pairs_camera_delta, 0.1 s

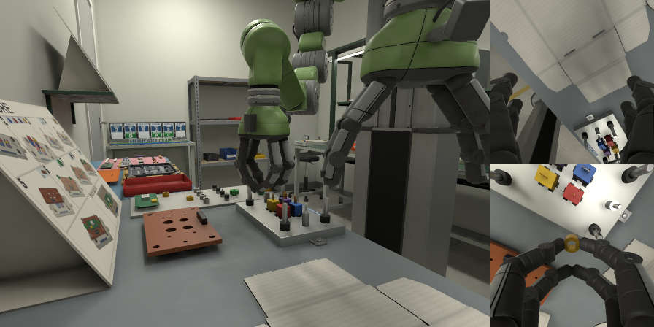R 35 41 516, 0 99 17, 80 10 -59, 14, tips 18 -15 146, 18 15 146, -18 5 143, -18 -7 143. L 165 9 277, 1 99 16, -98 -2 19, 126, tips 18 74 147, 18 -74 147, -18 -74 147, -18 74 147. Base. Camera 228, -1 -99 -16

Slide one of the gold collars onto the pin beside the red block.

R: position x=+26 y=+6 z=-22 rotation rx=-0.2 ry=+0.0 rz=-0.3 grip=-14 thumb thumb_x=+0 thumb_y=+6 thumb_z=-2 index index_x=+0 index_y=-9 index_z=-3 middle middle_x=+0 middle_y=-1 middle_z=+0 ring ring_x=+0 ring_y=+1 ring_z=+0 | L: position x=+0 y=+0 z=+0
